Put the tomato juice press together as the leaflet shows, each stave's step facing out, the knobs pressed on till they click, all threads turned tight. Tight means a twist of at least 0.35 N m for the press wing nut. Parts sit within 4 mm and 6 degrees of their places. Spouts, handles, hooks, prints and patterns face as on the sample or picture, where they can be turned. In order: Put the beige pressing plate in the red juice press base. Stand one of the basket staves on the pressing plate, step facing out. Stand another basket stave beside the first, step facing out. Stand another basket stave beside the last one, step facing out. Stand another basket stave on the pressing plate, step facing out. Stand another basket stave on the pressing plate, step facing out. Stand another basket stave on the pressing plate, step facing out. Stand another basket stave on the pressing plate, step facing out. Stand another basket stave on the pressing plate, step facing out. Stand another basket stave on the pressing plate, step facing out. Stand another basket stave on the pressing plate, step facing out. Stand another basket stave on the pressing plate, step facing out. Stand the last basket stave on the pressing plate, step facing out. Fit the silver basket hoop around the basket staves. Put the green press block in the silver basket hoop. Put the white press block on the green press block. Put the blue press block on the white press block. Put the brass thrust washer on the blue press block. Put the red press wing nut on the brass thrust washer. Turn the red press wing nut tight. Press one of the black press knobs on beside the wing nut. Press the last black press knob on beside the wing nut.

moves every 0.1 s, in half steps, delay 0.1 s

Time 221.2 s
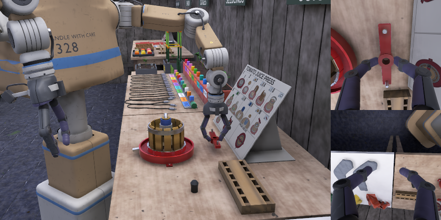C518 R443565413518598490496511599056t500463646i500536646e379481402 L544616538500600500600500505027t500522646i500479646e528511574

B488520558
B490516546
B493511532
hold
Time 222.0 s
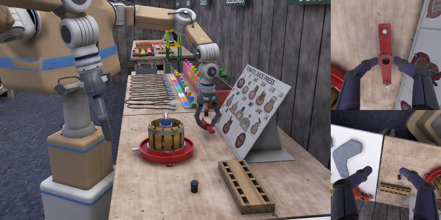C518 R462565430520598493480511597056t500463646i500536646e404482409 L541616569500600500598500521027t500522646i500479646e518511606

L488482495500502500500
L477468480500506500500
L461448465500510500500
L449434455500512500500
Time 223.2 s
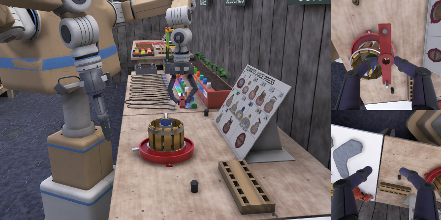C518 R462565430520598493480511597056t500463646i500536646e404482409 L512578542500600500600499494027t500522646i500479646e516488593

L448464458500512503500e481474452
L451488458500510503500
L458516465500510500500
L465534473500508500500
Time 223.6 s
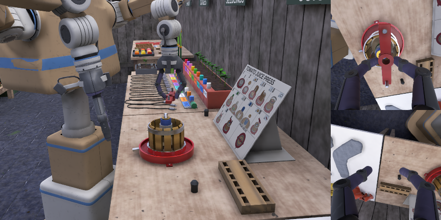C518 R462565430520598493480511597056t500463646i500536646e404482409 L501573533500600500599500486027t500522646i500479646e512481582

L477540483499506501500
L490536495
L497520503
hold
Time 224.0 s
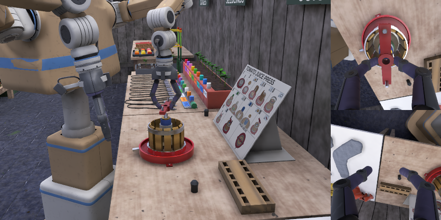C518 R462565430520598493480511597056t500463646i500536646e405482409 L497582529500600500598500482027t500522646i500479646e511487575

L499496501
hold
hold
L499498501
L500500500
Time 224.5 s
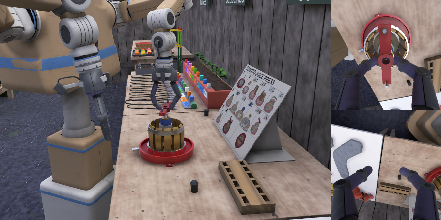C518 R462565430520598493480511597056t500463646i500536646e404482409 L497582529500600500598500482027t500522646i500479646e511488575

L499502501
L500506503
L498508504
L498508504
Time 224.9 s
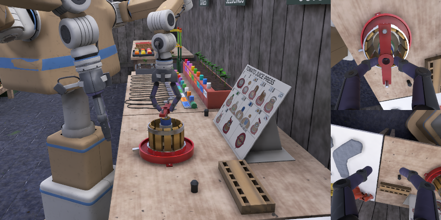C518 R462565430520598493480511597056t500463646i500536646e404482409 L497584529500600500598500482027t500522646i500479646e511489574

L498508504
L499506501
L498496504
L498494504
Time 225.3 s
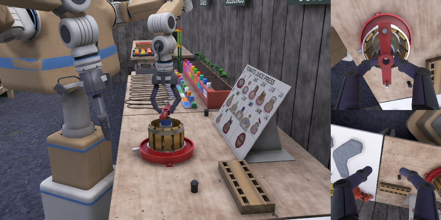C518 R462565430520598493480511597056t500463646i500536646e404482409 L497585529500600500598500482026t500522645i500479646e511490574

hold
hold
hold
hold
L498496504500520500500
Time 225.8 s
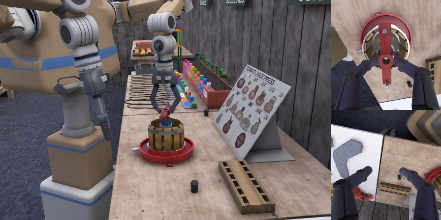C518 R462565430520598493480511597056t500463646i500536646e404482409 L497585529500600500598500482026t500522646i500479646e511490574

L498498504500542500500
L498498504500566500500i500519494
L498496504500584500500
L498498504500592500500
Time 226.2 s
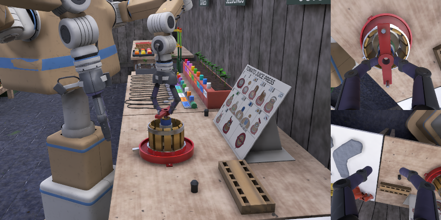C518 R462565430520598493480511597056t500463646i500536646e404482409 L497585529500600500585500448026t500522646i500479646e511489574

L497498505499594499500
L497498505499594499500e492480494
L498498504500592500500
L500498506500594500500
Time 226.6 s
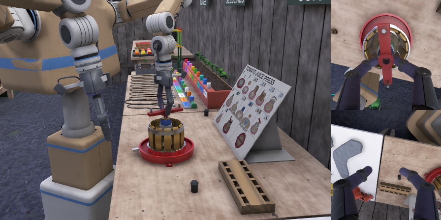C518 R462565430520598493480511597056t500463646i500536646e405482409 L497585529500600500532500405026t500522646i500479647e510485573

L500498506500592500500
L500498506500592500500
L500498506500590500500
L500498503499574501500e493484495
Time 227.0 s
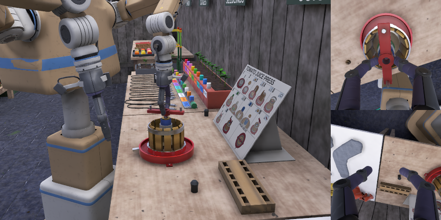C518 R462565430520598493480511597056t500463646i500536646e405482409 L497585530500600500464500407026t500522646i500480647e508482572

L500498503499552501500
L500498503499528499500
hold
hold
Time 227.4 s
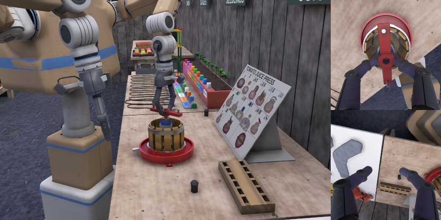C518 R462565430520598493480511597056t500463646i500536646e405482409 L497585530500600500435500424026t500522646i500480647e507480571

Lt500490497i500515495
Lt500497499i500505499
Lt500501500i500499500
Lt500503500i500497500
Lt500505500i500495500
Lt500517500i500482500
Lt500524501i500471500
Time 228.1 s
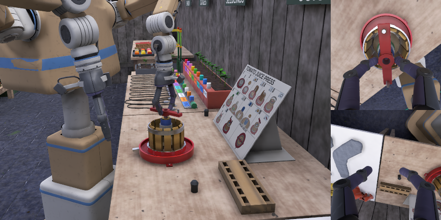C518 R462565430520598493480511597056t500463646i500536646e405482409 L497585530500600500436500424035t500527646i500476647e507480571

Lt500533501i500466500
Lt500536500i500462499
Lt500524500
Lt500514499
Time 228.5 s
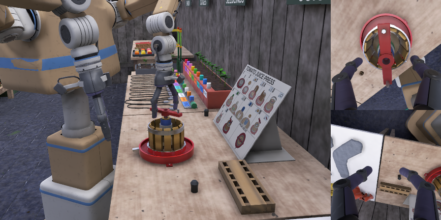C518 R462565430520598493480511597056t500463646i500536646e405482409 L497585530500600500436500424114t500566648i500436648e507480571

Lt500502499
Lt500502499
L496498517
L492498536
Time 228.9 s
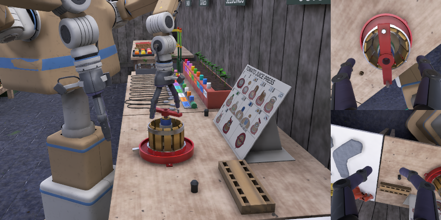C518 R462565430520598493480511597056t500463646i500536646e405482409 L497585530500600500436500424126t500573646i500427646e507480571

L497500554
L506500567
L515500570
L519500569e522510563
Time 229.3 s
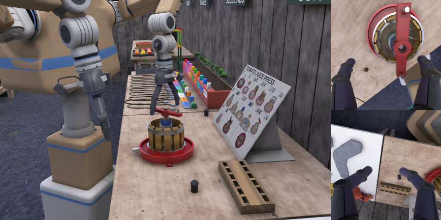C518 R462565430520598493480511597056t500463646i500536646e405482409 L498586542500600499436500424126t500575646i500426646e510479579

L535500560e523516571
L557500554e520526570
L572500529t500498501e513522547
L577500498e505516509
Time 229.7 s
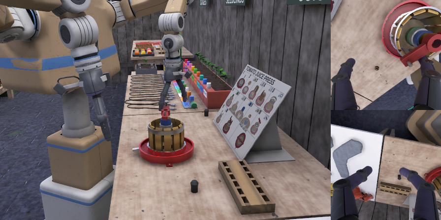C518 R462565430520598493480511597056t500463646i500536646e404482409 L507586553500600499436500423126t500576645i500426646e515482594

L561500464t500497501
L539498438
L508496425
L473498428t500501500
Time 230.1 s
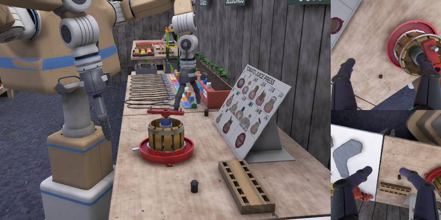C518 R462565430520598493480511597056t500463646i500536646e404482409 L519586544500600500435500424126t500573647i500426646e515484590

L446498446
L428498474t500503499
L424500509t500502499
L430500542
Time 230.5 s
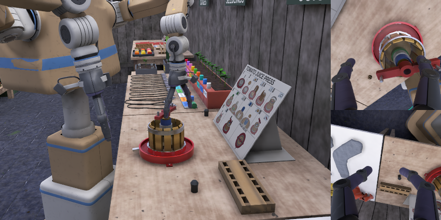C518 R462565430520598493480511597056t500463646i500536646e404482409 L507587534501600500436500424126t500573647i500426646e512485579

L456498564t500503499
L485500578
L520500573t500501500
L549500561t500499500e508496560
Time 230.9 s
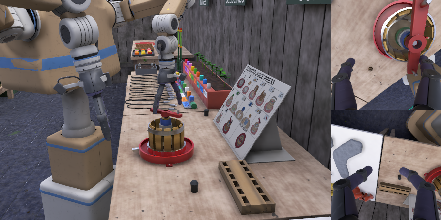C518 R462565430520598493480511597056t500463646i500536646e405482409 L500587548501600499436500423126t500577645i500426646e515485587

L566500532t500498501e504496537
L575498500t500496501
L567498467
L547500442
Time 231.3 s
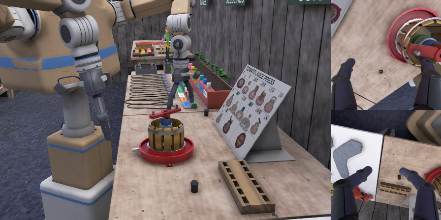C518 R462565430520598493480511597056t500463646i500536646e404482409 L515587551500600500436500424126t500576645i500426646e516484596

L511500428500500500500
L480498427
L448498442
L427498469t500502500
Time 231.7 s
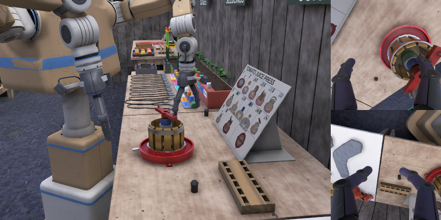C518 R462565430520598493480511597056t500463646i500536646e404482409 L516588536499600500435500424126t500572646i500426646e514487584

L423498504
L430498536t500503499
L453498561
L480500577
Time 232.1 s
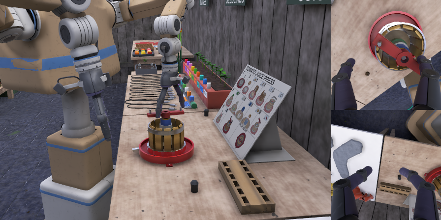C518 R462565430520598493480511597056t500463646i500536646e404481409 L501588539500600500436500424126t500574646i500426646e513487581

L514500576e512492564
L545500565
L565498536
L576498507t500498501
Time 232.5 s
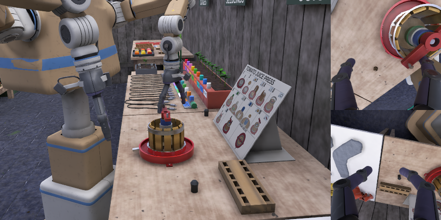C518 R462565430520598493480511597056t500463646i500536646e404482409 L506588553500600499436499424126t500577645i500426646e516486594

L567500472t500497501
L548500443
L518498427t500498501
L484498426
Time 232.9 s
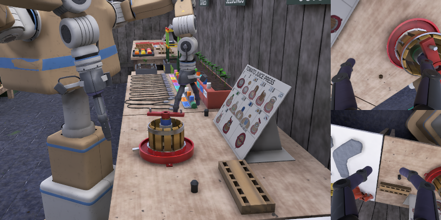C518 R462565430520598493480511597056t500463646i500536646e404482409 L519588545499600500435499424126t500574646i500426646e516487592

L453498442
L430498467
L425498495t500502499
L435498518t500503499
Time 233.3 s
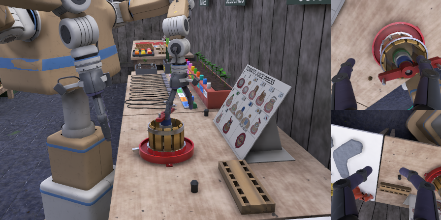C518 R462565430520598493480511597056t500463646i500536646e404482409 L508588534500600500435500424126t500572647i500426646e513488580

L453500532
L470500535
L484498527
hold
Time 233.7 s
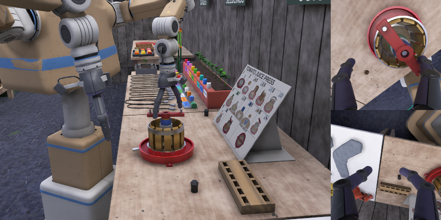C518 R462565430520598493480511597056t500463646i500536646e404482409 L499589540500600500436500424126t500575646i500426646e514488582

hold
Lt500499500
hold
L498498504
L500500506
